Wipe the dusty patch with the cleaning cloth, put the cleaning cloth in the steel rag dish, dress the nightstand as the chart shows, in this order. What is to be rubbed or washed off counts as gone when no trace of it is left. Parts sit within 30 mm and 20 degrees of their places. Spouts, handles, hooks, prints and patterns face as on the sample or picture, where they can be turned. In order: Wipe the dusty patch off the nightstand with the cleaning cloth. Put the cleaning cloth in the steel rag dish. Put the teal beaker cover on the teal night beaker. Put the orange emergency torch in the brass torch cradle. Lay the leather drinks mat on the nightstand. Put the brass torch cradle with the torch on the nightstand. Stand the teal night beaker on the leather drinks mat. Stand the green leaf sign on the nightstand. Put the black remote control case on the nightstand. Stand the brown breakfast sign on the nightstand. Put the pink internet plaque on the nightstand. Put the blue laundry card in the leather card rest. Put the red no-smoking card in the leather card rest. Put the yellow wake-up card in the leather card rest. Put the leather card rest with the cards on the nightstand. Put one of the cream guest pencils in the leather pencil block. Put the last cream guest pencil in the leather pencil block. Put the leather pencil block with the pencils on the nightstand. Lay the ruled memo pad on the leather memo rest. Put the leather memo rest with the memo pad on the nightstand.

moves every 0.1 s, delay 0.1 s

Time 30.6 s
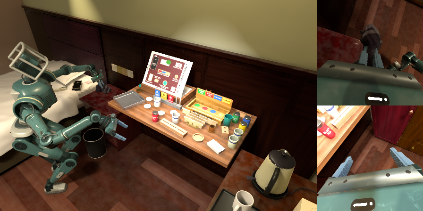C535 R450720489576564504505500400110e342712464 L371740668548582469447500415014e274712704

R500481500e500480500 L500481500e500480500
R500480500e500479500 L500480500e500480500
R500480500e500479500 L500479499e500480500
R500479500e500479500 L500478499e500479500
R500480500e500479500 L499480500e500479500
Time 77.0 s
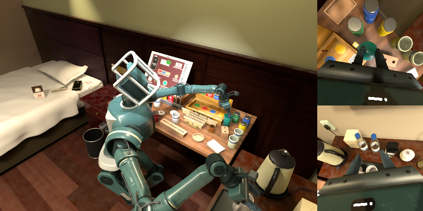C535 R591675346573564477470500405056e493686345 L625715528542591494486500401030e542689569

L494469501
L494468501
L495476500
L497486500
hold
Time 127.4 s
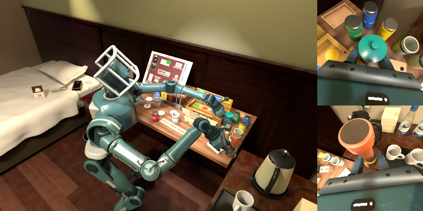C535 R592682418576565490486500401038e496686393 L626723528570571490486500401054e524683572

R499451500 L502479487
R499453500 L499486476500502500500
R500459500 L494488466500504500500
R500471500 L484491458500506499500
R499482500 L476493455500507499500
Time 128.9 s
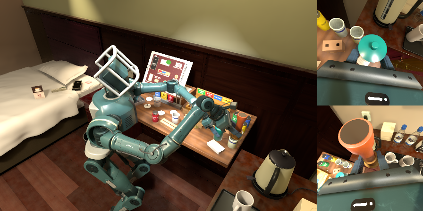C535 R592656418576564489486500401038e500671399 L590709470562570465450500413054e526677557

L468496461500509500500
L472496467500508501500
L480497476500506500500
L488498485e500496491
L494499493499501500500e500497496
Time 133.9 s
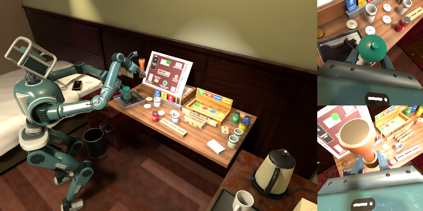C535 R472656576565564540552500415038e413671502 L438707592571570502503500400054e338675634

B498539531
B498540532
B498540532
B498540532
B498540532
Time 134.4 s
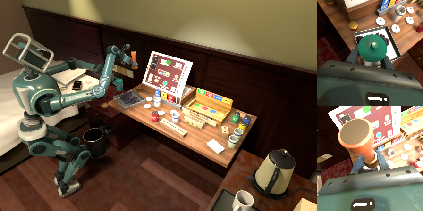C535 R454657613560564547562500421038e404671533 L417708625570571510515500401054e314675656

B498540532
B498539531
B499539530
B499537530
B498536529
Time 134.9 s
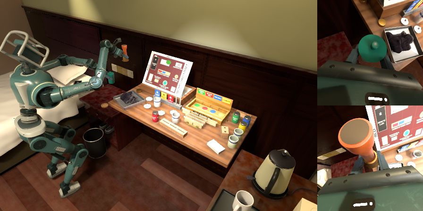C535 R431656647554564554570500429038e391671562 L394707655569570518526500403054e287675674

B498534527
B499532525
B499529524
B499527522
B499525519
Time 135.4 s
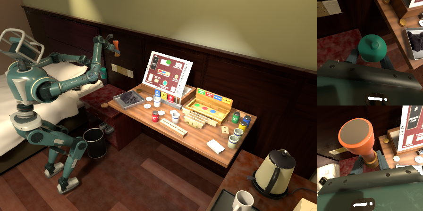C535 R410657673549564559577500436038e378671584 L372708677567570524535500406054e265675685

B499522517
B499518515
B500515513
B500512510
B500509507
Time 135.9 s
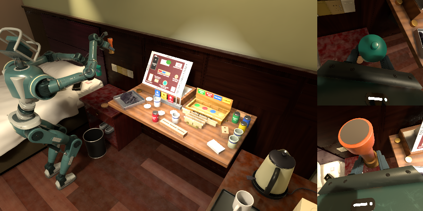C535 R397656686546564561580500440038e370671596 L359707688565570528539500408054e251675691

B500506504
hold
hold
hold
hold
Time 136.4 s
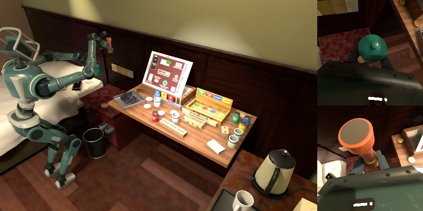C535 R395656688546564562580500440038e369671598 L357707690565570528540500408054e249675692

hold
hold
R500501499 L500502500
R499505499e500505500 L500505500e500506500
R500509500e500510500 L500510500e500511499
R500513500e499514501 L499514499e500514501
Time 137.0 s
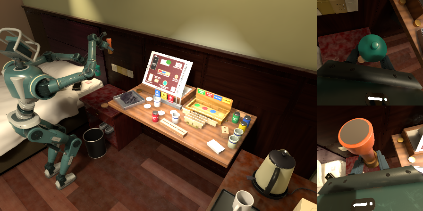C535 R396660688546564562580500440038e369673597 L358711690565571528540500408054e249678692

R499515500e500517501 L499517499e499517500
R499521499e501520499 L500521500e500520500
R500524500e501523499 L500524501e500523500
R500526499e501525499 L500526500e500525500
R499523500e500524500 L499524500e500524500
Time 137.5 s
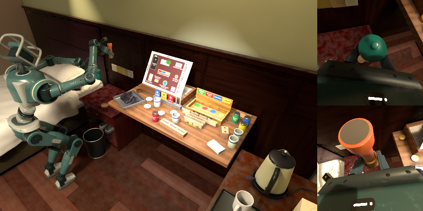C535 R395672688545564562580500440038e369685597 L357723690565571528540500408054e249689692

R499522499e500523500 L499523500e500523500
R500521500e499522501 L500522500e500523500
R500522500e500522500 L500523500e500523500
R499521500e500522500 L500522499e500523500
R499520499e500521500 L499521499e500522500
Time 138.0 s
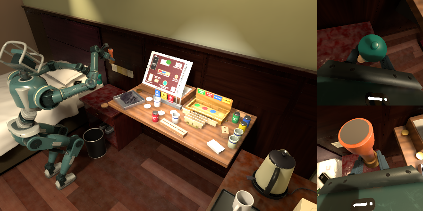C535 R395685688546564562580500440038e369697597 L357736690565570528540500408054e249702692

R500520499e500521500 L500521500e500522500
R500521499e500522500 L500522500e500522500
R500522500e500523500 L500522500e500523500
R499521500e500522501 L500521499e499521500
R499517500e500518500 L500518500e499518500
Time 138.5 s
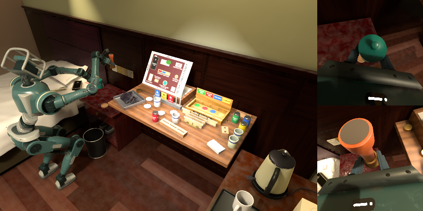C535 R395695688545564562580500440038e369709597 L357746690565571528540500408054e249713692

R499516499e500518500 L500517500e500518500
R500516499e500517500 L499517500e500518500
R500519500e500519500 L500520500e500520500
R500519500e500520500 L500519500e500520500
R500518499e500519500 L500519500e500520500
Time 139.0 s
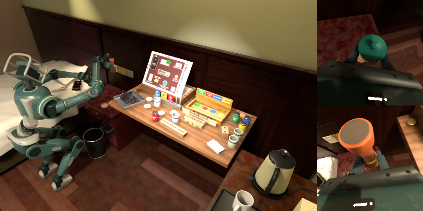C535 R396706688545564562580500440038e369719597 L358757690565571528540500408054e249723692

R499518499e500520500 L499519499e500520500
R499518499e500519500 L499519500e500520500
R499520500e500521500 L500521500e500521500
R500519500e500520500 L500519500e500520500
R500518500e500519501 L500519500e500519499
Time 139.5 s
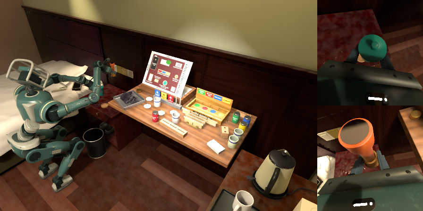C535 R395716688545564562580500440038e369730597 L357767690565571528540500408054e249734692

R500517500e500518500 L500517500e500518500
R499517500e500517500 L500517500e500518500
R500518499e500518500 L500518500e500519500
R500519499e500521500 L500521500e500521500
R500520499e500521500 L500521500e500521500
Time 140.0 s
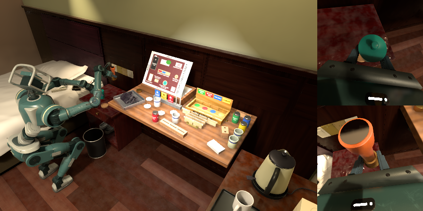C535 R396727688546564562580500440038e369740597 L358778690565571528540500408054e249744692

R499517500e499519501 L499518499e500520500
R499512500e498515502 L499513499e500517500
R499508500e499511501 L500509500e501512499
R500504499 L500505500
R500501499
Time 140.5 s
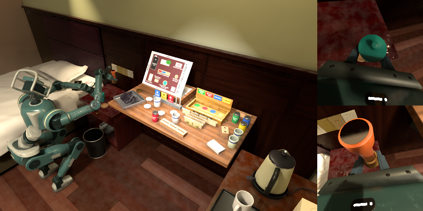C535 R395732688546564562580500440038e369747598 L357784690565570528540500408054e249752692

hold
hold
L500500500
hold
L501501499
L502505498
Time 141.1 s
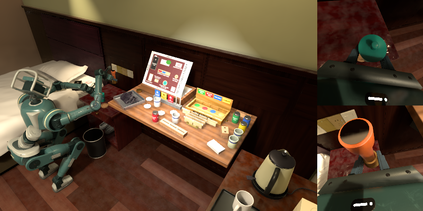C535 R395733688546564562580500440038e369747597 L358784690565570528540500408054e250752692

L504511496
L507518492500501500500
L508523490
L508527491
L506524495
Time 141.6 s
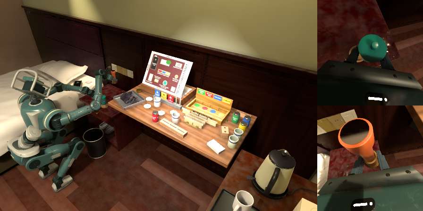C535 R395733688546564562580500440038e369747597 L361795686565571528539500408054e253757690

L503518497
L500509499
hold
L500500500
hold
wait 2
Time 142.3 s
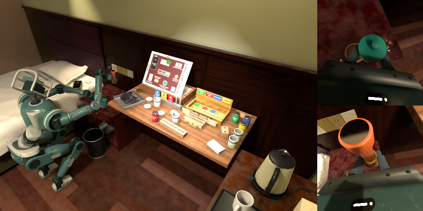C535 R395733688546564562580500440038e369747597 L362799685565571528539500408054e254760689

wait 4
L500500500
hold
hold
L500500500
hold
L500500501
L498499505
L496499510
L494500517500501500500
L492500522501501499500
L492500522
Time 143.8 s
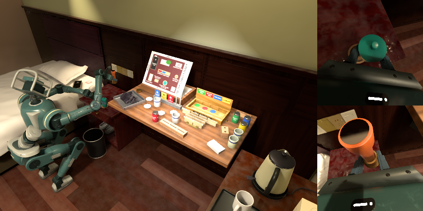C535 R395733688545564562580500440038e369747597 L360799691565571527539500408054e250760692

L494500515
L497502508
L499505503
L500507501
L500507500
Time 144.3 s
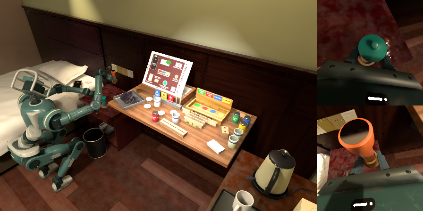C535 R395733688546564562580500440038e369747597 L358801696566570528539500408054e248761693

L500507499
L499507499
L499505499
hold
L500501500
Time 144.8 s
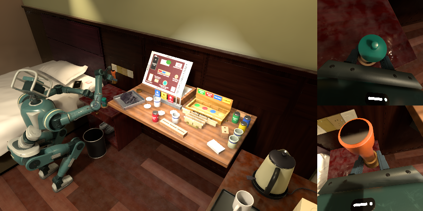C535 R395733688546564562580500440038e369747597 L358804696566570528539500408054e248763693

hold
L500501500500500500518
hold
hold
hold
R500499500 L500499500
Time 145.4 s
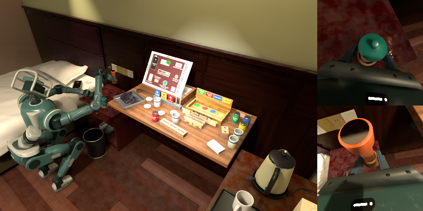C535 R395733688546564562580500440038e369747597 L358804696566570528539500408072e248763693

R500503501 L498494499
R502510502 L496488498
R504522505 L493478497
R507533507 L490470496e493482505
R508542510 L488465495e491478506
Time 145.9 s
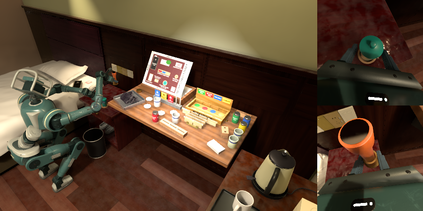C535 R397742690546564562580500440038e370752597 L355796695566570528539500408072e245759694

R509547511 L488465496
R509550511 L486472497499500501500
R510549511 L483480499498500503500
R509549511 L476494503498500505500
R509549511 L468506507497500507528
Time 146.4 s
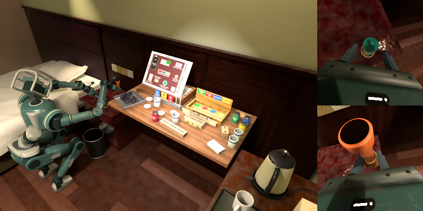C535 R402768696546564562580500440038e370766595 L346783694564573526539500408072e239751697

R509549511 L459515510496500510500
R510548511 L453519512495500512500
R509545510500501500500 L449521513494499513500
R507539509 L448522512494499513500
R505528507 L449522512494499513500
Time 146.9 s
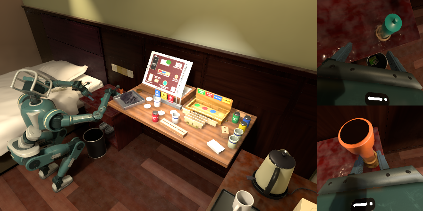C535 R407795702546564561580500439038e367775596 L319794701545587519539500408100e222753702

R504517503 L449521512495500513500
R501506501e499502501 L448520513495500513500e469500502
R500501500e499502501 L448521513494499513500e469500500
L449521512494499513500
L448521512495499513500
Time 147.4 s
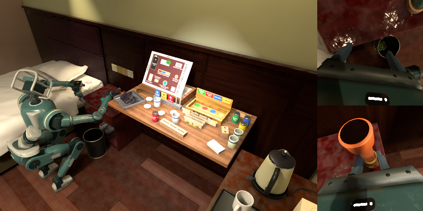C535 R408798703546564561580500439038e366777597 L292805707524597510540499409100e206754702

L448520512495500513500
L449519512494500513500
L452518512495499512500
L458516510496499511500
L469512507497500508500
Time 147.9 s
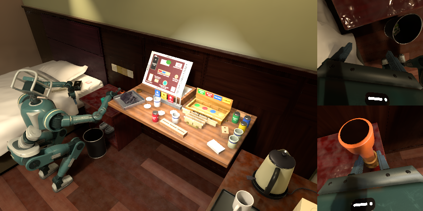C535 R408798703546564561580500439038e366777597 L267815713503600501541500409100e193757700

L480507505498500505500
L490503503
L497501501
hold
hold
hold
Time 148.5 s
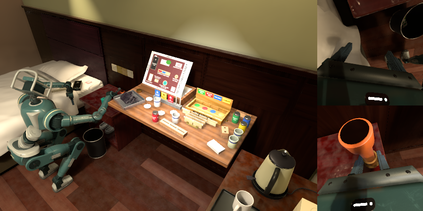C535 R408798703546564561580500439038e366777597 L264816714500600500541500409100e190757700

R499503500
R498508501
R498515501501500499500
R499519501
R500521500
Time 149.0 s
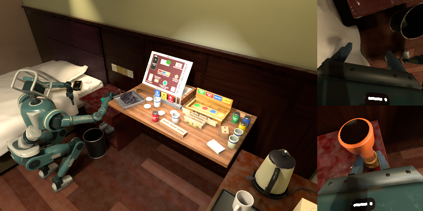C535 R408804703547563562580500439038e365780597 L264816714500600500541500409100e190757700

R500518500
R500512499
R500508500
R500503500
hold
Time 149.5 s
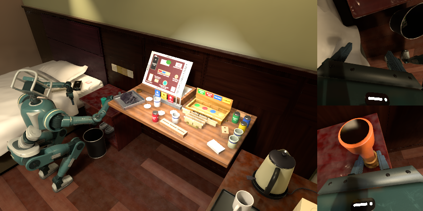C535 R408810703547563562580500439038e364783596 L264816714500600500541500409100e190757700

hold
R499501500500499500518
hold
hold
hold
R500498499 L500496500
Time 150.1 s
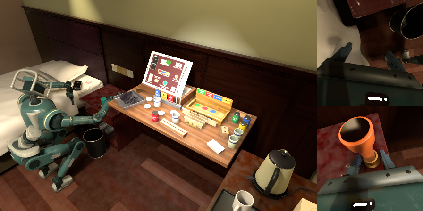C535 R408810703546563562580500440056e364783596 L264816714500600500541500409100e190757700

R499493497 L500490500
R497485495 L499479501
R494476492 L498466502
R492470490 L494458505e498483499
R492467489 L487459510e493482497
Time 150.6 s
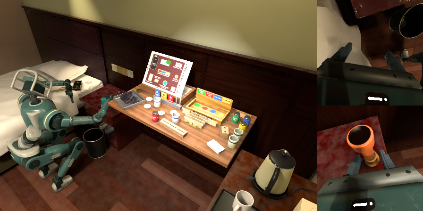C535 R405801700546563562580500440056e367781593 L263803715500600500541500409100e189752699

R492466489 L478467519
R492467489 L469478526
R492465490 L463487532
R492469490 L459495535
R493473491 L457499536500500501500
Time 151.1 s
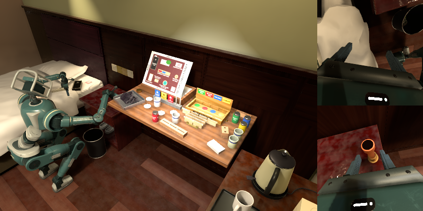C535 R402785695546563562580500440056e370775590 L249792727500600500541500409100e180750696

R495481494 L456500536
R498490496 L456500537
L456500537
L457500536
L457501536
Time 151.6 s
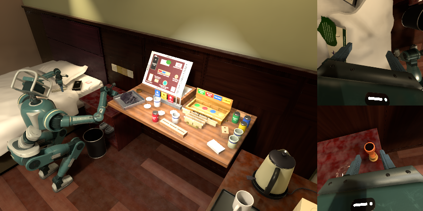C535 R400778692546563562580500440056e371773589 L226792746500600500541500409100e174751693

L458501535e503497502
L462500532e507495504
R500500500500501500500 L469499526
L480500518
L490500511
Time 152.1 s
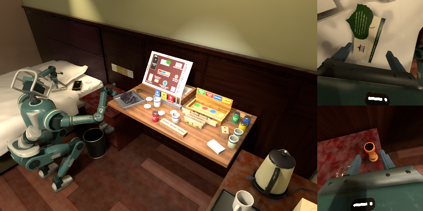C535 R400778692547563562580500440056e371773589 L206792762500600500541500409100e177750695

L496500505
hold
hold
hold
hold
L502504498
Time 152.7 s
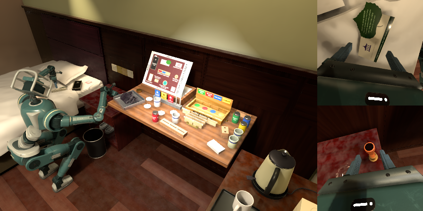C535 R400778692547563562580500440056e371773589 L204792764500600500541500409100e178749695

L503510497
L503519497
L502526498
L501527499
L500524500
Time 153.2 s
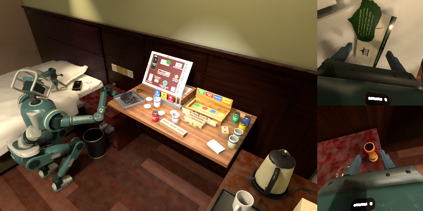C535 R400778692547563562580500440056e371773589 L205802763500600500541500409100e176753694

L500517500
L500512500500501500500
hold
L500502500
hold
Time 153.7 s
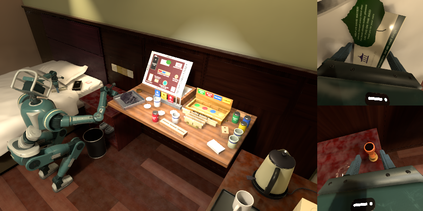C535 R400778692547563562580500440056e371773589 L205808763500600500540500408100e176755694

L500500500500500500496
hold
L500500500500500500496
hold
L500500500500500500496
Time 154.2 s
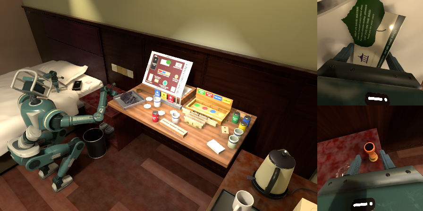C535 R400778692547563562580500440056e371773589 L205808763500600500540500408088e176755694

hold
L500500500500500500496
hold
L500500500500500500496
hold
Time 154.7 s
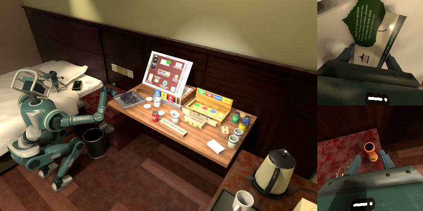C535 R400778692547563562580500440056e371773589 L205808763500600500540500408082e176755694

L500500500500500500496
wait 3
R495503498500499503474 L500493500
R489506495501499506500 L500485500
R481512491501499510500 L498476500
R472517487502499514500 L495472500
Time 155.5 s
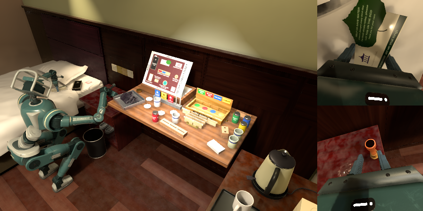C535 R395781690541566563580507441033e372775587 L205802763500600500540500408081e176753694

R466520483502499517500 L486476499
R462521482502499519500 L476484497
R461522482502498520500 L461492495
R460522482503498520500 L451495494
R461522481503499520500 L445497493501500500500
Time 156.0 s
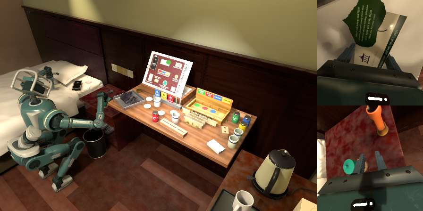C535 R376792681515573567574536443030e372786577 L190794761500600500540500408081e169751690

R461521482502498521500 L445498493
R461521482502498521500 L444497494501500501500
R461521482502498520500 L444497494
R461521481502498519500 L444497493501500501500
R461520481503498520500 L445498493
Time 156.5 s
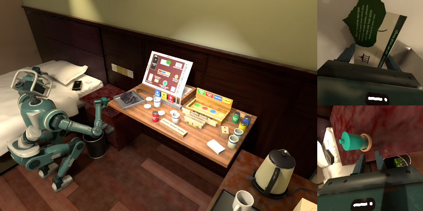C535 R353804670484569570555565448030e368797565 L157793757499600502540502408081e160752683

R461520482503498520500 L448498494
R462519482502498520500 L455498495
R464518483502498518500 L467498496501500501500
R468516484502499516500 L479498498
R476512488501499513500 L490499499
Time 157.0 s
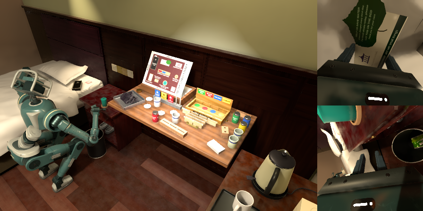C535 R336812662463558572533581452030e361806552 L139792755499600503540503408081e159752682

R485506493501499508500
R493503497
R498501499500500501500
hold
hold
B498499497
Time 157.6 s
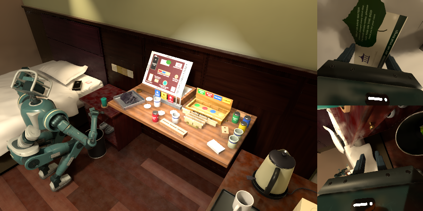C535 R332814660458555573527584453030e359808549 L139792755498600503540504408081e159752682

B493496487
B485492472
B477489458
B469486446
B464484436
